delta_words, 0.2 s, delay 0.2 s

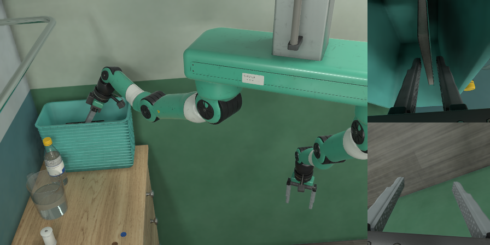R 392 1186 1141, 0 100 0, -91 0 41, 80. L -432 851 1281, -55 84 -3, 5 0 -100, 25. Base. Camera 1858, -3 56 83, 100 6 0

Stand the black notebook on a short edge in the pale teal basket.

R right 0 L right 2 up 6 open 1 B500500500
